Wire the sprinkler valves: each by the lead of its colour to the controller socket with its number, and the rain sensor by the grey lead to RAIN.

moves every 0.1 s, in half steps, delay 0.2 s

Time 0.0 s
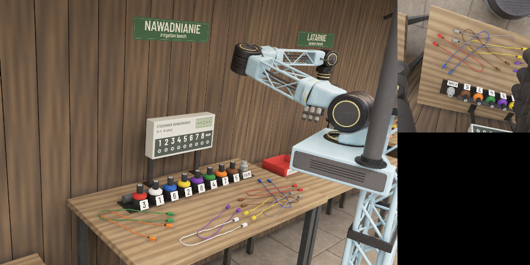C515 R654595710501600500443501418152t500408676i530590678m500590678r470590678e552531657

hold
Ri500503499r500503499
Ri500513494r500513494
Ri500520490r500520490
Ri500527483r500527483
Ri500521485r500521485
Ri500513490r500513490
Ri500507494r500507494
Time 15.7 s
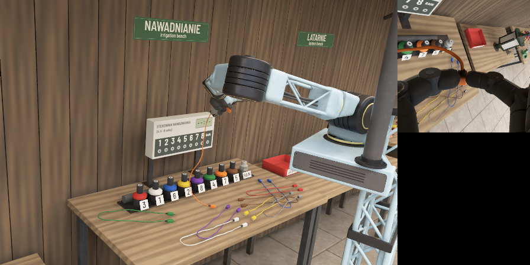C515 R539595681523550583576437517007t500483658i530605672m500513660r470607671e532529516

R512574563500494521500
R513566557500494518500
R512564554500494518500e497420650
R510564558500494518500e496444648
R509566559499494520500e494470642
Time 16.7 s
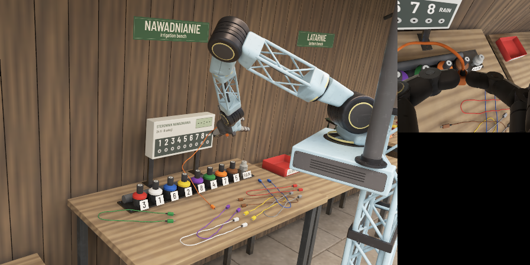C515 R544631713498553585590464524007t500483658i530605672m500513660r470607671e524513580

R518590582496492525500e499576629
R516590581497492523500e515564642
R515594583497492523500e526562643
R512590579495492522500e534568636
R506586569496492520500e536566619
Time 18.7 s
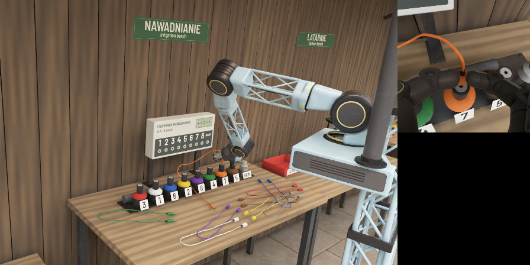C515 R545676747471552580593497536007t500482658i530606672m500513660r470603673e529550631

hold
hold
hold
R499500497
R497502496
R498506499
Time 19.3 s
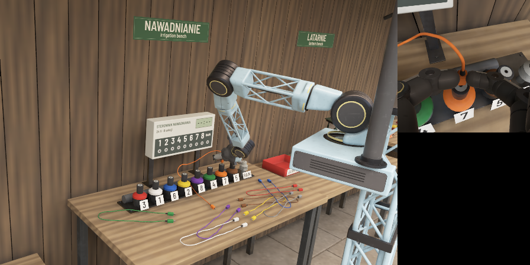C515 R546677747471552580593497536007t500482658i530606672m500513660r470606671e529550631

R500508500
R502510501
R500510500e495516493
R500512500t500511494m500483490e495518493
R498514499t500512493m500480488e498516499
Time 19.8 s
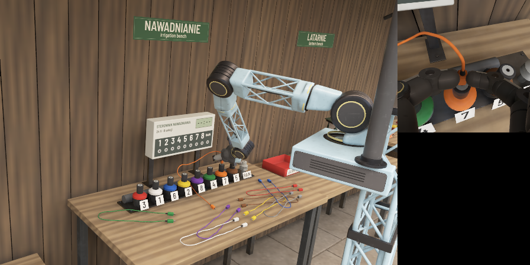C515 R546678747471552580593497536007t500482658i530606672m500513660r470606671e529551631

R500516500t500514492m500477486
R500518500500500500500t500516491m500475484
R498522499t500517489m500472481
R497522501t500518489m500471481
hold
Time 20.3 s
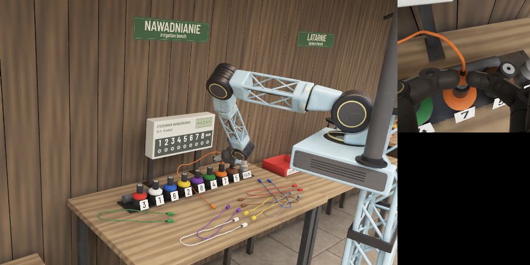C515 R546679747471551581593497536007t500483658i530606672m500513660r470606671e529554631

hold
hold
R498508499t500511494i500501499m500481490
R498504499t500502499i500501500m500496499r500501500
R498502499t500499500m500499500
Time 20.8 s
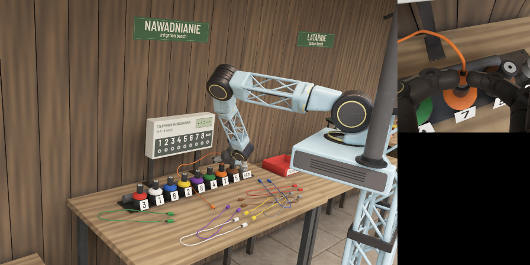C515 R546680747471552581593497536007t500483658i530605672m500513660r470606671e529554631

R498504499502500501500i500501499m500501500
Rt500499500r500500501
Rt500499500i500499501r500498501
R500498500t500496500i500498502m500503500r500499501
R501494494t500491500i500508494m500509500r500507495
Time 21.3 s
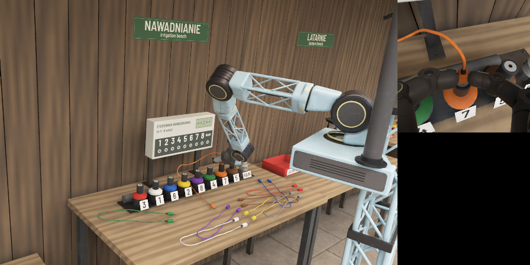C515 R546681746471551581593497536011t500481658i530606671m500515660r470605672e529554631

R509486475i500510493m500510499r500515489
R514478453498500499500t500496500i500511492m500505500r500512492e486474470
R512482434495502493500i500512491m500501500r500517487
R504490425490504488500t500501500i500510492r500512490
R495502425482508479500i500507494r500508493
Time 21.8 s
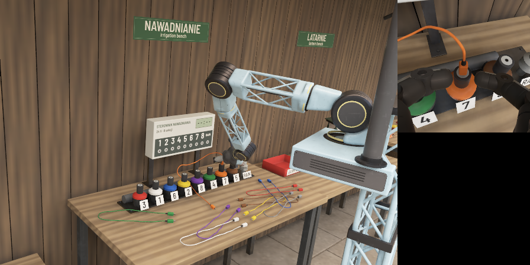C515 R548677738472553580593496535027t500473658i530617663m500524660r470616665e527549626

R490508429474510472500r500505496e488434446
R481512429466510466500e497426455
R479516425460510460500i500502498e504420466
R476518426455510460500
R478520427454508462500i500503497
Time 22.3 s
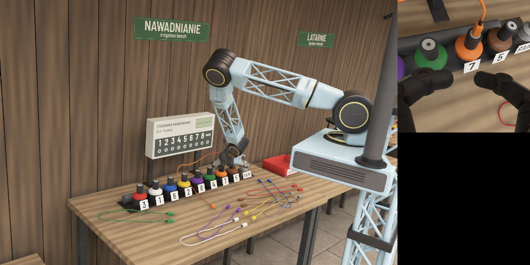C515 R545680719492574567593481531026t500474658i530622659m500524660r470624658e524534614

R477522429451508465500
R473524427447506467500
R471526428444506470500
R471530423437506473500e559492606
R468536415431508477500
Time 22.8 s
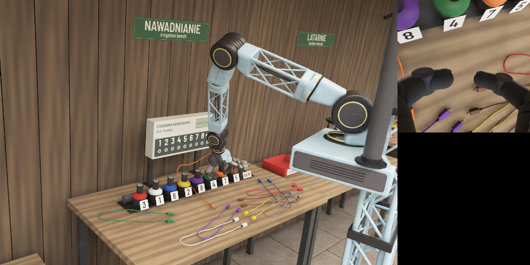C515 R540687700521592533587468536026t500474658i530622659m500524660r470624657e533520624

R467542412431506486500
R469544418434506492500
R476548426441506500500
R479552437448506504500
R487558457459506505500
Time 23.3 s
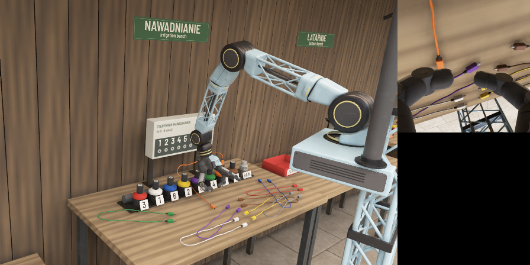C515 R533697678533592481586479547026t500474658i530622659m500524660r470624657e545531648

R493562478469504504500
R498546495482502504500
R500522500492502502500
hold
hold
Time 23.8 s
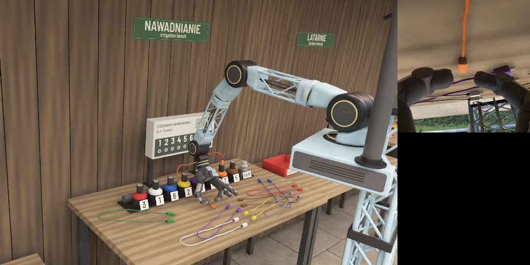C515 R532708672531586460587491548026t500474658i530622659m500524660r470624657e551547659

hold
R501516503499500502500
R501528503499498502500
R501530503
R499518502
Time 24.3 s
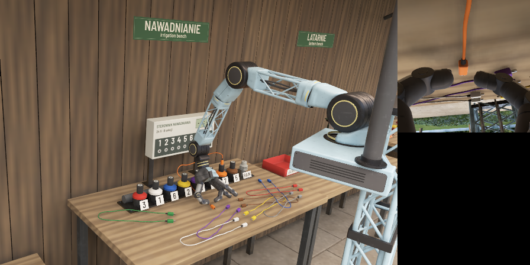C515 R532711672530586459587492548026t500474658i530622659m500524660r470624657e551550660

hold
Ri500503498
Ri500503497
hold
Ri500501499
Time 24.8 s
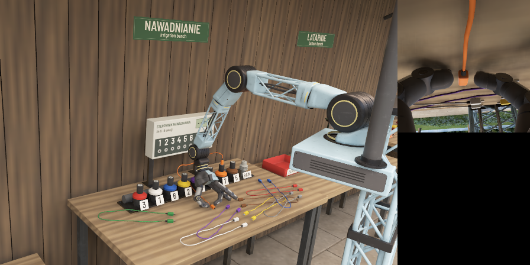C515 R532713672530586460587492549026t500474658i530624658m500524660r470624657e551552660

Rt500503500m500497500
R502500501t500505500m500495500
Rm500495500
Rt500504500m500495500
Rt500503500m500495500
Rt500503500m500495500
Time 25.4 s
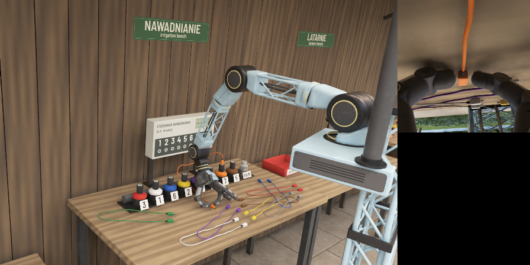C515 R532713672530586460587493549017t500478658i530625657m500519660r470624657e551552660

Rt500503500m500495500
Rt500499500m500499500
Rt500505496i500496503m500489493r500497502
Rt500512492i500493506m500479486r500494505
Rt500517489i500493506m500474481r500493506
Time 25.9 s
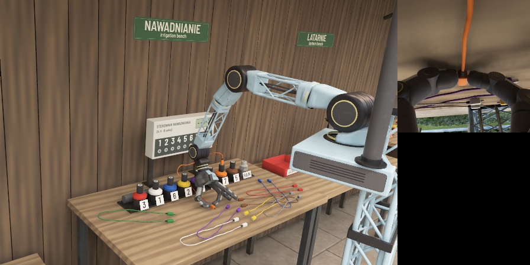C515 R532713672530586460587493549011t500480658i530625657m500515661r470624657e551552660

Ri500492506m500475483r500492506
Rt500517490i500492506m500474483r500492506
Ri500492506r500492506
Ri500492506r500492505
Rr500492505
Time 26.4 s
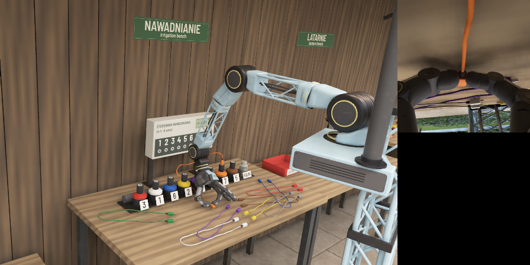C515 R532713672531586460587492549007t500482657i530619661m500513659r470613666e551552660

Ri500492506r500492505
Rr500492505
hold
hold
hold
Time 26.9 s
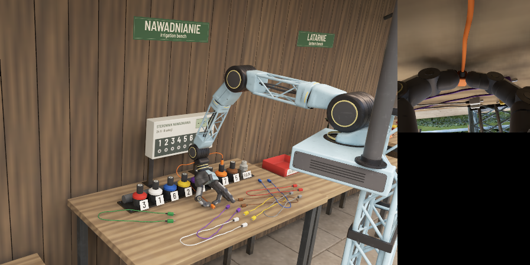C515 R532713672531586460587491549007t500482657i530618663m500513659r470601674e550552660

hold
R499496497
R499488497
R499476497i500492505r500500499
R501462498i500492505
R500462500i500492505r500499500
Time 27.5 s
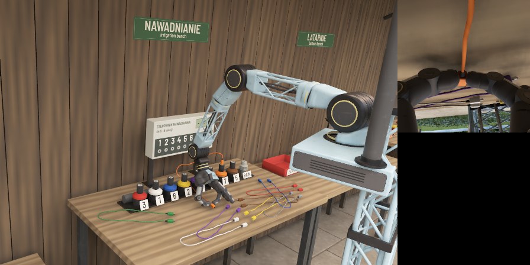C515 R532712672531587460587492549007t500482657i530613666m500513659r470599675e551550660

R499476502i500492505r500496501
Ri500492505
Ri500492504
hold
hold
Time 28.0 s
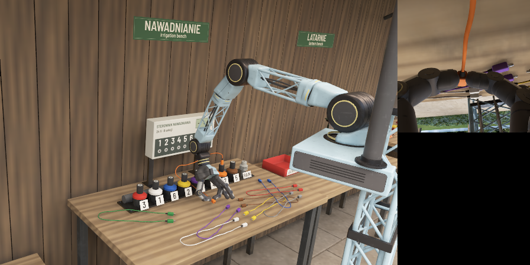C515 R532706672530586460587493549007t500482657i530600674m500513659r470594676e551545660

Ri500509495r500508497
Ri500517490r500517491
Ri500517490r500517490
Ri500516489r500517489
Ri500514489r500514490
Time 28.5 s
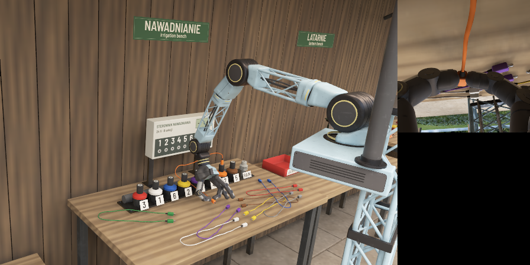C515 R532706672530586460587493549007t500482657i530605671m500513659r470602673e551545660

Ri500511491r500511491
Rr500509493
hold
hold
R500480500499494506500e515476510
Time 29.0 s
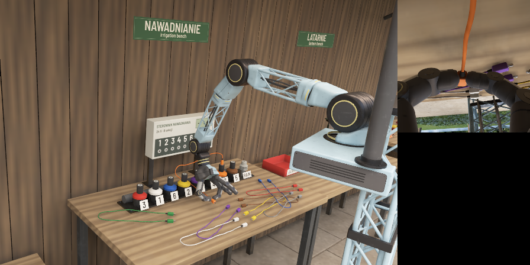C515 R532706672530586460587493549007t500482657i530626656m500513659r470625656e551545660

R500458500495486513500
R502444501491478520500
R503448499489470526500
R499446502488464532500
R495440504489458537500
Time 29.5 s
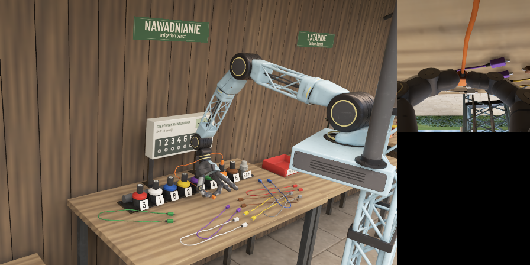C515 R532698672526588459581503558007t500482657i530626655m500513659r470627655e558535663

R494436506490452540500
R492434507492446545500
R488432510494440549500
R489432517498438551500e592446535
R487436525501434548500e593456534
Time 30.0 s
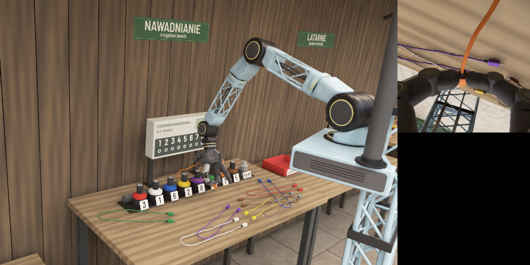C515 R530683673511591460544531584007t500482657i530626655m500513659r470627655e575518671

R488444535505434546500
R489452542510434546500
R490458549514432546500
R491464552519432542500
R490468553522432539500
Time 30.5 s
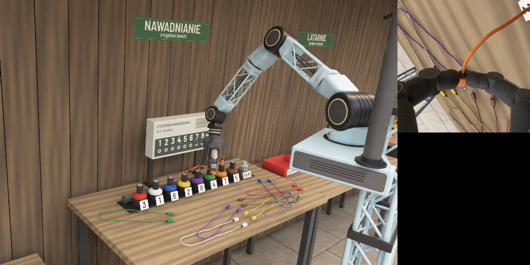C515 R526668681495594467476531592007t500482657i530626655m500513659r470627655e597510678

R490472556526432536500e570498522
R492476557530432534500e568502521
R494478558533432531500
R492480557537432529500
R491482559540432523500
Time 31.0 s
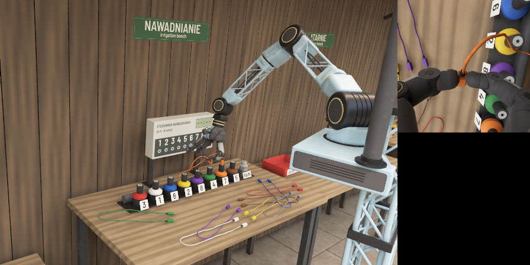C515 R524661696480596480422496562007t500482657i530626655m500513659r470627655e614509683

R490484561543434521500
R487486563548434516500
R487488563550436513500
R483492561550438508500
R481500560550444504500
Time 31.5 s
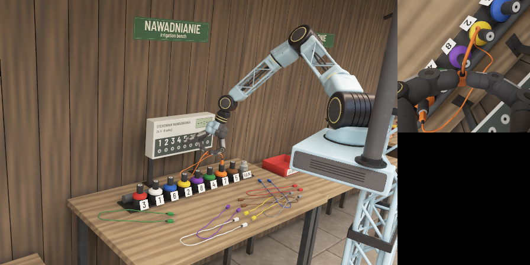C515 R521656712468595500405468500007t500482657i530626655m500513659r470627655e619507683

R479508557547450500500
R476512546544458498500e411476464
R480512533533468497500e404478460
R486512522524480497500e393476450
R489512517517486498500e384478441
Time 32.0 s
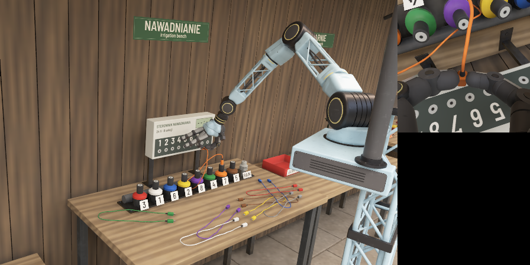C515 R515657726461589521418477447007t500482657i530626655m500513659r470627655e605504678

R486514513517486498500e376486434
R482514520518486496500e375500433
R480520530521486495500e377516437
R480518525515488497500e406518452
R489508512508496498500e452510475
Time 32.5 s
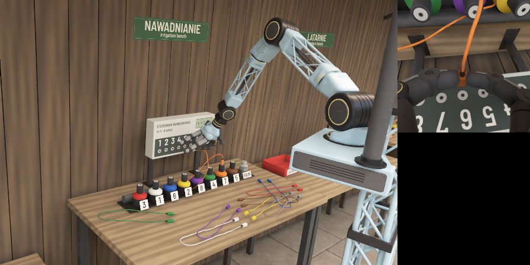C515 R512661730459587528427487433007t500482657i530626655m500513659r470627655e580503665

Re482502488
hold
hold
hold
hold
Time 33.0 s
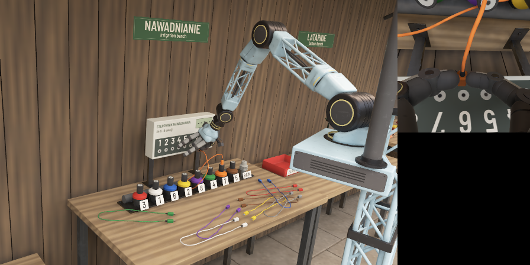C515 R510663732459585532429491430007t500482657i530626655m500513659r470627655e574504662

R494496506
R485492510
R484490514498498499500
R484488514
R490488515
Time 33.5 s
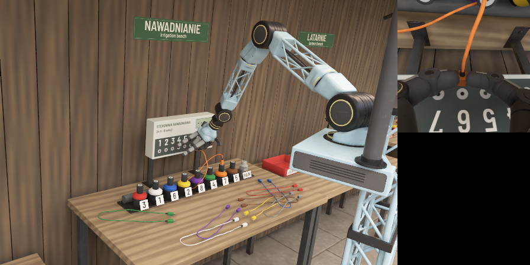C515 R508662734459586532429492430007t500482657i530626655m500513659r470627655e578505666

R492494507
hold
R497500501
hold
hold
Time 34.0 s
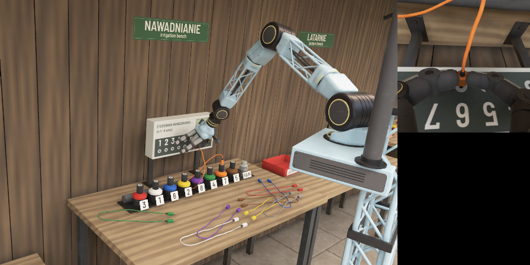C515 R506660736459586531429491430007t500482657i530626655m500513659r470627655e586506671

hold
hold
R502498501
R499498502
R497498505
R494498508
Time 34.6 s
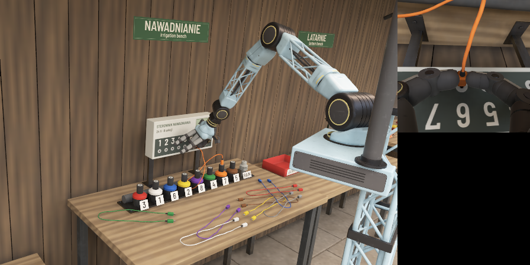C515 R506660736459586531429491430007t500482657i530626655m500513659r470627655e587506671

R492500507
R492500507
R491500509
R492500511
R491500513
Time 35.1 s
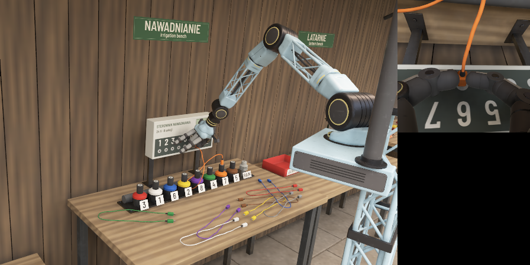C515 R504660737459586531429491430007t500482657i530626655m500513659r470627655e591509675

R490500515
R487500516502502501500
R490502515
hold
R492500511500500500500
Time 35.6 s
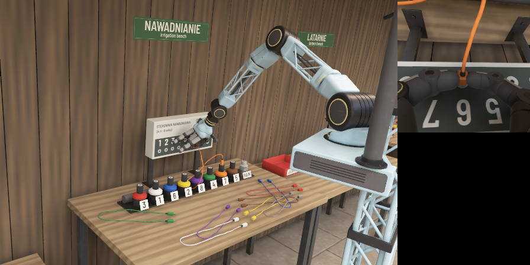C515 R503660739459586531429491430007t500482656i530626655m500513659r470627655e590510675

R493500512
hold
hold
R497500505
R500500500
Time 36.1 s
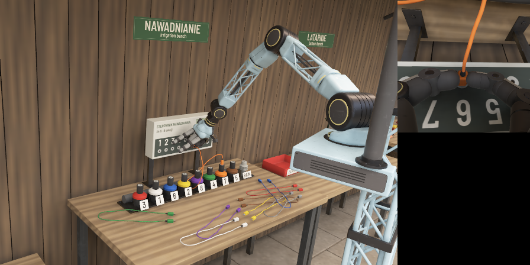C515 R503660739459586531429491430007t500482656i530626655m500513659r470627655e591510676

R504500497
R506500494
R508500493
R509500491
R511500488
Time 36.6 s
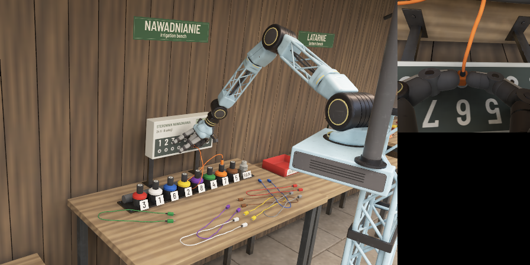C515 R503660738459586531429491430007t500482657i530626655m500513659r470627655e588508673

R515500485
R517500482
R513496484
R506498489e472488476
hold
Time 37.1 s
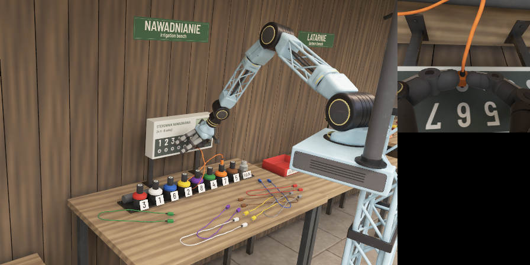C515 R506660735459586531429491430007t500482657i530626655m500513659r470627655e582505668

hold
hold
R518504509498500499500
R537508520
R554510531497500496500
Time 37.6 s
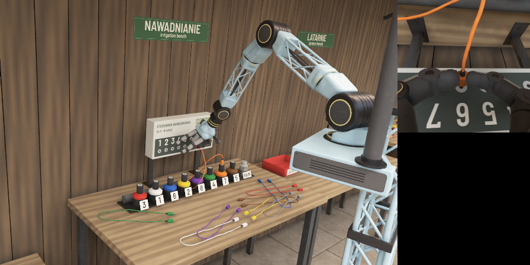C515 R507660735459586531429491430007t500482657i530626655m500513659r470627655e582505668

R546508525e599520557
R533502520498500499500e571516540
Re530506516
hold
hold
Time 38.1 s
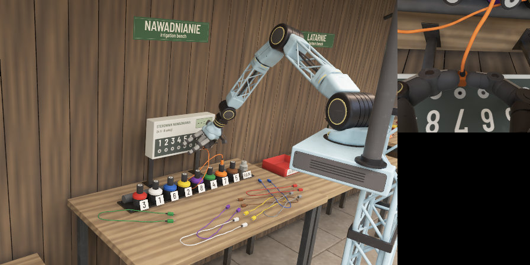C515 R516661740460587530429491430007t500482657i530626655m500513659r470627655e598508678

hold
hold
hold
R492494507
R485490515e550524529
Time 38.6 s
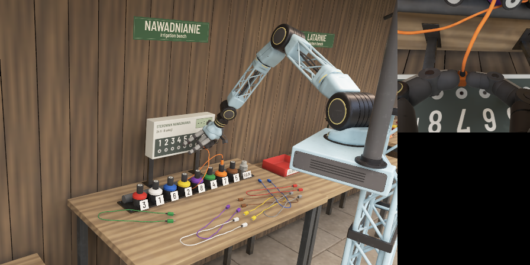C515 R516662740460587530429491430007t500482657i530626655m500513659r470627655e599508678

R487490516e548526528
R493494510e526516516
R495498502e506506506
Re500500500
hold
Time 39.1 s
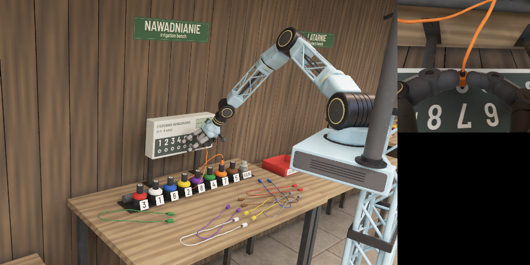C515 R514660742460587530429491430007t500482657i530626655m500513659r470627655e606512682

hold
hold
hold
R498500499
R497498501498498499500
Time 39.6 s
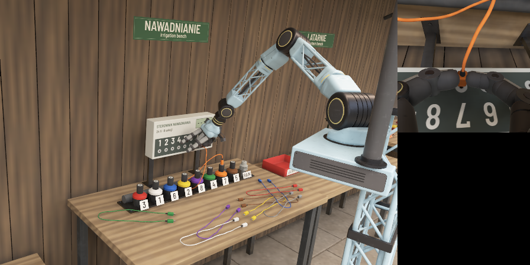C515 R514660743460587530429491430007t500482657i530626655m500513659r470627655e606512682

R494498503
R496500507
R492500507
R492500507
R494498508
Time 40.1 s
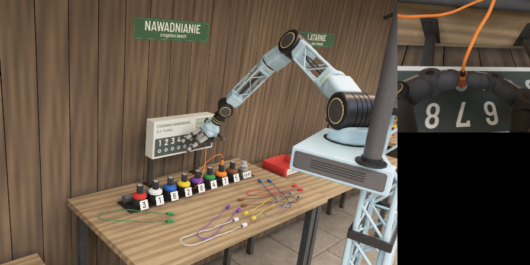C515 R513660744460587529429491430007t500482657i530626655m500513659r470627655e609515684

R490500510
R487500511
R487500511
R486500513
R486502513
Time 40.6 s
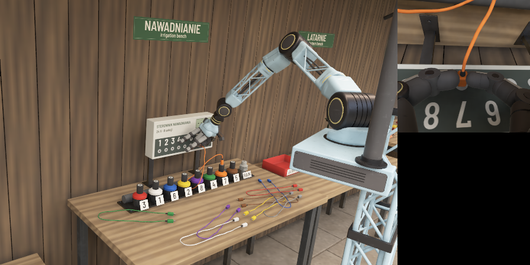C515 R512660745461587529429491430007t500482656i530626655m500513659r470627655e610517685

hold
hold
R495500504t500512493m500479488
R497498501t500504498m500492497
Rt500499500m500499500
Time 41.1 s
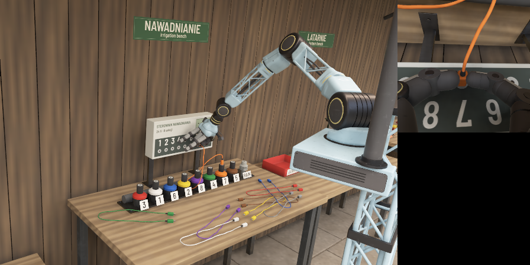C515 R511660746460587529429491430007t500482656i530626655m500513659r470627655e610517685

Rm500501500
Rt500499500
R499500502
R501498498t500497500m500502500
R505494496t500493500m500508500
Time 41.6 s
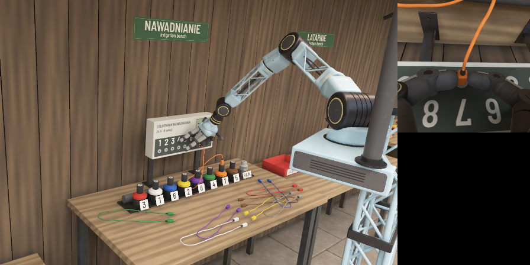C515 R511660746460587529429491430011t500480657i530626655m500515660r470627655e610517686

R512474490t500492501i500499501m500510500r500499501
R518454483498502499500t500496501m500506500r500498501
R524444459496506498500t500499501i500499501
R527454433492514498500
R520480411488524496500r500501500
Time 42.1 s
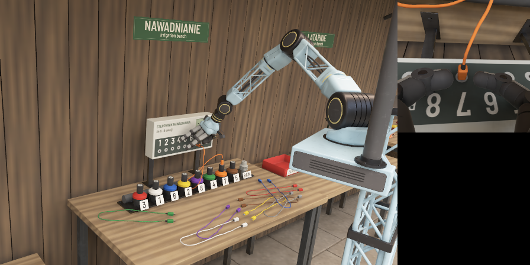C515 R513654743461587529429491430026t500474657i530626656m500524660r470625657e612508682

R511506402485532494500
R502524403485536494500
R495528411486538492500
R490530413486538492500
R485534408486542492500e424498455
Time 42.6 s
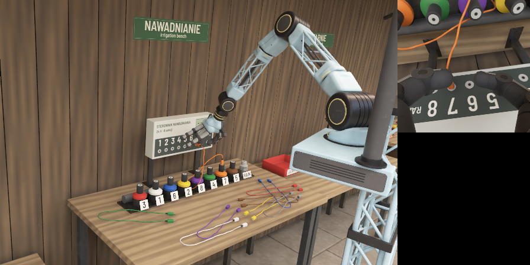C515 R517652722470591527414486450026t500474658i530625657m500524660r470625657e591493665

R481536408486546492500e425506458
R477538404487550491500e422512454
R472542399488556489500e415520448
R469546393490560488500e411528446
R464548388493564487500
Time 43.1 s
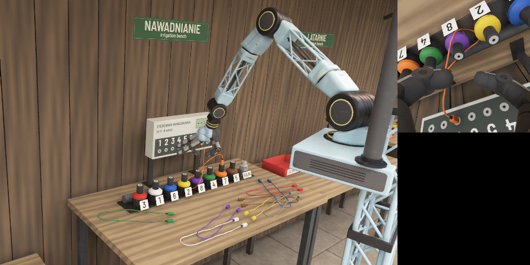C515 R514661698486596525401488490026t500474658i530625657m500524660r470624657e571494653

R463550383494568486500
R460552379498570487500
R460554379501572485500
R458554378506570485500
R454554378508570484500e414576423
